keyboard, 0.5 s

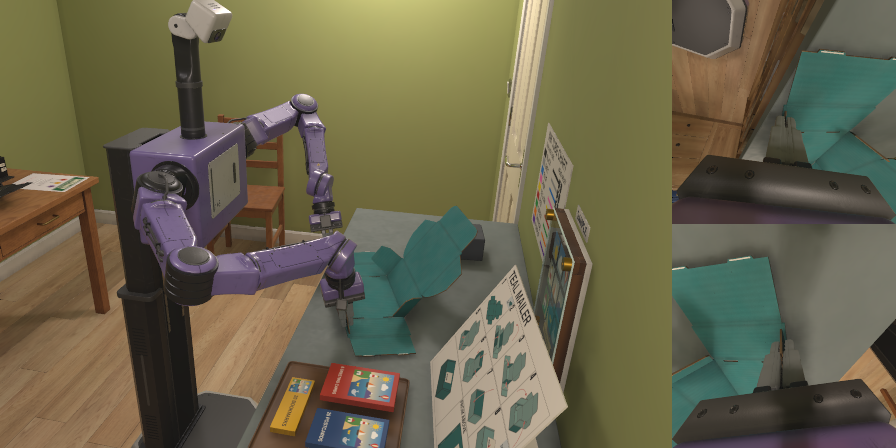R 40 754 1157, 13 97 21, -97 17 -17, 6. L -1 751 1500, 17 89 -43, 99 -15 8, 2. Base. Camera 795, 1 40 92, 100 -2 0

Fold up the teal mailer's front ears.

R> a38 w16 e13 x6 L> d44 w11 e13
